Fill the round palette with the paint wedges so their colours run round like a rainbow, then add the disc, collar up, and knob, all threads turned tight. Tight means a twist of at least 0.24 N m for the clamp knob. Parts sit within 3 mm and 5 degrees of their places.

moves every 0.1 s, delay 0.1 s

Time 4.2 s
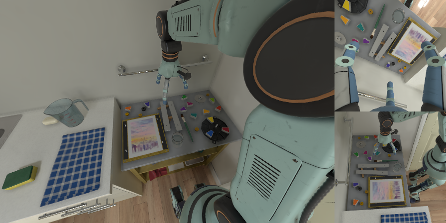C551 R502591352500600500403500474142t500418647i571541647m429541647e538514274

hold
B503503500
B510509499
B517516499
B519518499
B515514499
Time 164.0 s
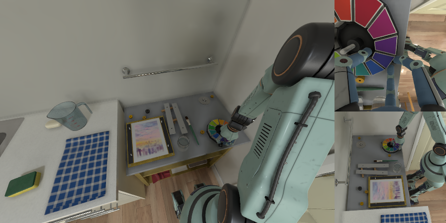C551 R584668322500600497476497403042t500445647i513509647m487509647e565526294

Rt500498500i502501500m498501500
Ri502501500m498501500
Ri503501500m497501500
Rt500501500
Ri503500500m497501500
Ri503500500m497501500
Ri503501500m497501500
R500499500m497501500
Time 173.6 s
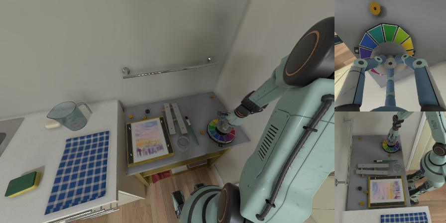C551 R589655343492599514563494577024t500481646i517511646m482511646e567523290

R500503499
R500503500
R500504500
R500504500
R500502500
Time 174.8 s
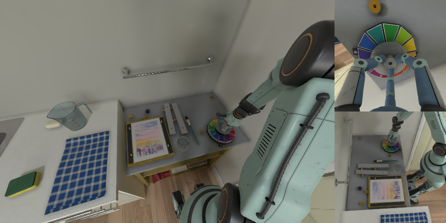C551 R589659343493599513563494577024t500481646i517510646m482511646e567525293

R500508500
R500508500
R500507500
R500505500
R500504500
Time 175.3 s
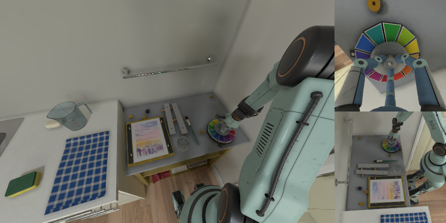C551 R589663343492599513563495577024t500481646i517510646m482511646e569527295

hold
R500501500
hold
hold
hold
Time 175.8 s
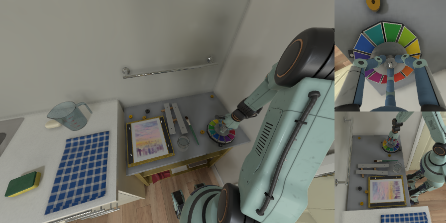C551 R589664343492599513563495577024t500481646i517510646m482511646e569528296

Rt500506498i493495497m507494497
Rt500499500i499500500m501500500
Rt500498500i502501500m498501500
Rt500496500i504502500m497502500
Rt500489500i509505500m491505500
Rt500487499i510506500m489506500
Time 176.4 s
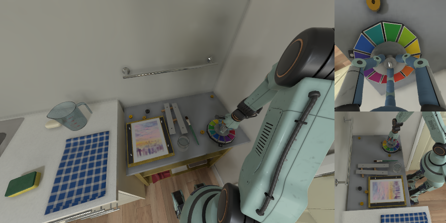C551 R589664343492599513563495577030t500477647i520512646m480512646e569528296

Rt500491499i507504500m492504500
Rt500496500m494503501
Rm496502501
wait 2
R500500500m497501501
R500499500m497501501
R500499500i501500501
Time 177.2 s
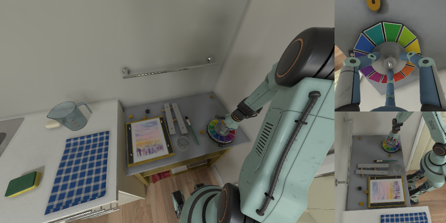C551 R589664343492599513563495577051t500466647i528517646m471517646e569528296

R500498500
R500498500
R500498500m501499500
Rm502499500
hold
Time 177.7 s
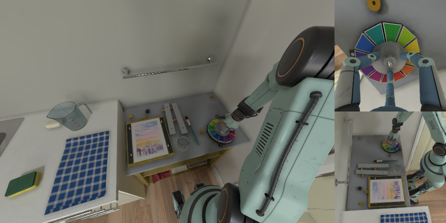C551 R589663343492599513563495577053t500466647i529517647m469518647e569527295

hold
R500490500t500503500i496498499m504498499
R496479501500497499500t500507498i490495497m509495497
R481475506501486498500t500503499i495497498m505497498
R464478511502475496500t500500501i501501500m499501500
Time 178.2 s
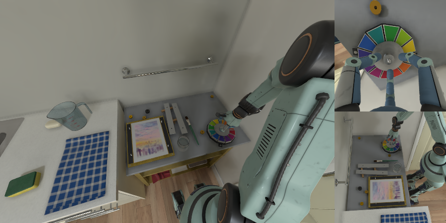C551 R587657343492599513560494580041t500470646i524514646m475514646e567525292

R450485516502467494500t500498501
R442494519502463494500
R439499521502461494500i502501501
R438500521503460494500
R438500520503460494500
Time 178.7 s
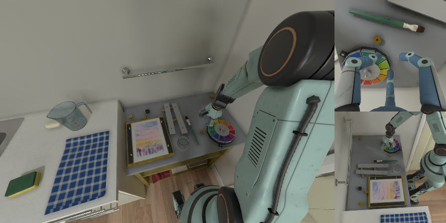C551 R559652352495599513498487599046t500469646i527516646m473516646e554522290

R438500520502460494500
R438500520502460494500
R438500520502460495500
R439500520501461495500
R440500520501462494500
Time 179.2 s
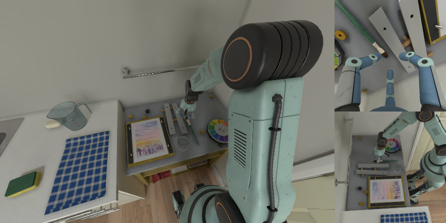C551 R525652363497599513429488570047t500469646i527516647m473516646e540526295

R440500520501462494500
R439500519501461495500
R440500519501461495500
R439500520502460494500
R440501520501461494500
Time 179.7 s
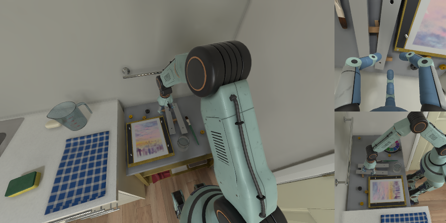C551 R492652374499599513400498503047t500469646i527516647m473516646e525536303

R440503519501461495500
R443510519501462495500
R452518516501466495500
R469525510500473496500
R487526505500482498500
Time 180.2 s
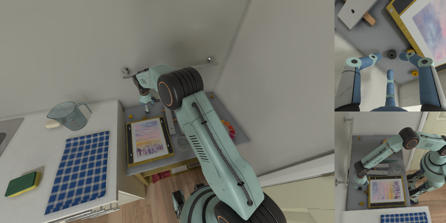C551 R463657383501599513421508439047t500469646i527516647m473516646e508555310

R497519502501491499500
R500509501
R500504500
R500501500500500501500
hold
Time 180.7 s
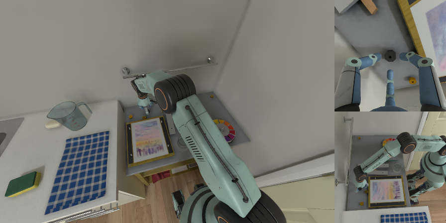C551 R461664384501599513429510430047t500469646i527516647m473516646e505562312

R501500500
hold
hold
hold
R500505501
R500510501
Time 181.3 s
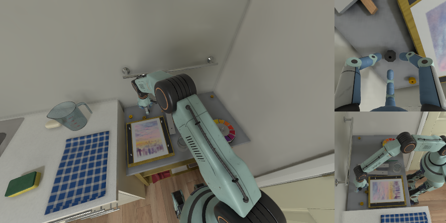C551 R462665384500599513429509430047t500469646i527516647m473516646e505562312

R501512502
R501512502
R500511501
R500508501
R500505501
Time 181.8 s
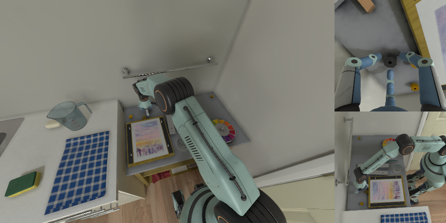C551 R462671385500599513429509430047t500469646i527516647m473516646e505565314

hold
R500501500
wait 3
Rt500512500i490494500m509494500
hold
Rt500507500i490494500m510494500
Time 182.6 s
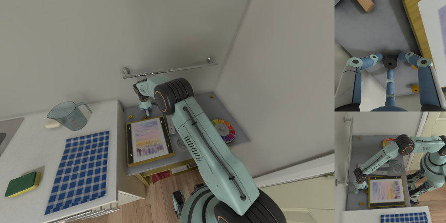C551 R462672385500599513429509430038t500474647i524514647m476514646e504566314

Rt500504500m504498500
Rt500504498i495497497m504498498
Rt500511495i487493493m512494494
Rt500516492i480489488m519490489
Rt500516492i480488488m520489488
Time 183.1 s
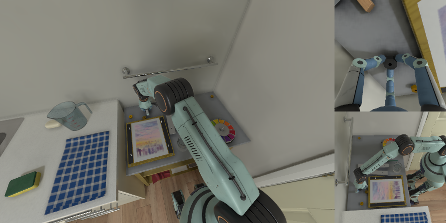C551 R462672385500599513429509430028t500480646i519511647m480511646e504566314

Rt500515493m520489489
Ri481489489
hold
hold
R502490499
R504478498
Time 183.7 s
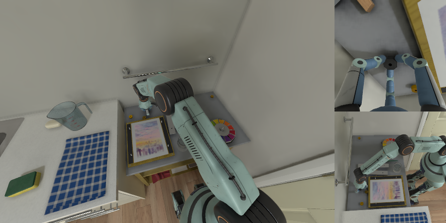C551 R462672385500599513429509430027t500480646i519510646m480511646e504566314

R512463496500501500500
R521455493
R537461488500501500500
R550477483499501500500
R557489481499502500500
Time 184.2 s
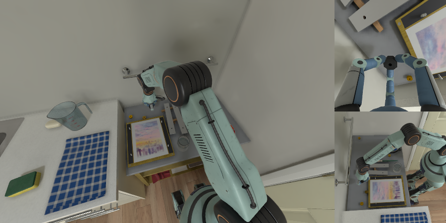C551 R474653381500599513428509431027t500480646i519510646m480511646e512550309

R560496480
R561499480499501499500
R561500480499501499500
R561500480499502499500
R560500480
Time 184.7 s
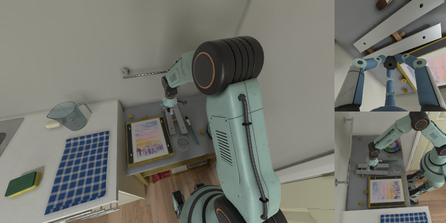C551 R507651370500599513426509433027t500480646i519510646m480511646e528533301

R559500480500501500500
R559500480500501500500
R559500480499502499500i480490489m519488489
R559500481
R560500481
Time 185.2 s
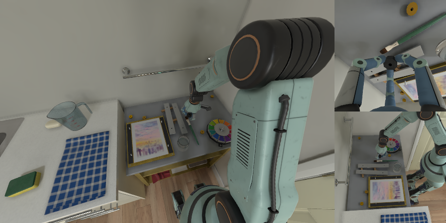C551 R539651359500599512424508435027t500480646i518511646m480511646e542525294

R560500480500501499500
R560500480500502499500
R558500480499502499500
R559501480
R556502482500501499500
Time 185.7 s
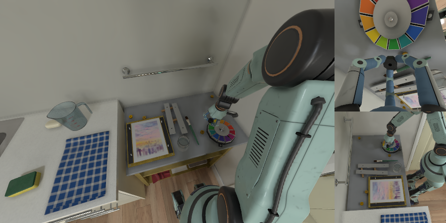C551 R572651348500599512423508437027t500480646i518511646m480511646e555521289

R546505485
R531508490499501500500
R515508495
R504506499
R500504500500500499500
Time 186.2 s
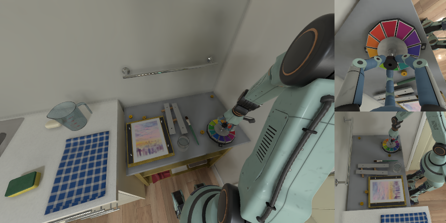C551 R589654342500599512422507438027t500480646i518511646m480511646e564522289

hold
R500501500
Ri481489490m520489489
hold
hold
hold
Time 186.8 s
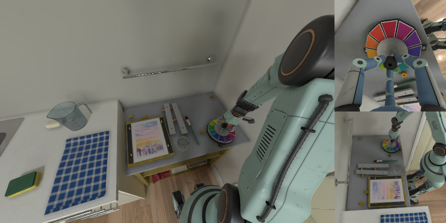C551 R589655342501599512422508438027t500480646i518511646m480511646e564523290

R500502500
R500504500
R501504500
R501503500
R500503500
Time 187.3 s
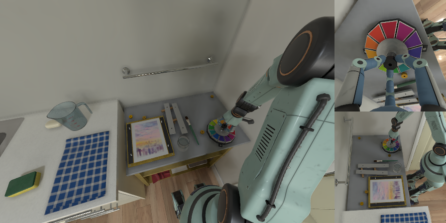C551 R590657342501599512422508438027t500480646i518511646m480511646e564523291

R500503500
R500503500
R500504500
R500504500
R500503500
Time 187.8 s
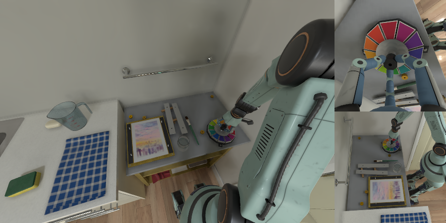C551 R590659342501599511422508438027t500480646i518511646m480511646e565524292

R500502500
hold
R499501500
R499502500
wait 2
R499502500500522500500
R498502499500544500500
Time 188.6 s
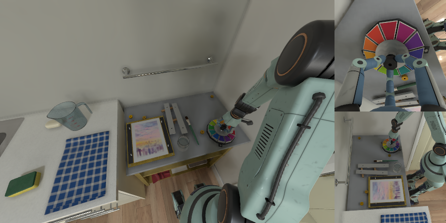C551 R590659343501599512422508438027t500480646i519511646m480511646e565525293

R498501499500552500500
R498502500500554501500
R498502500500553501500
R498501500500554500500
R498502501500553500500
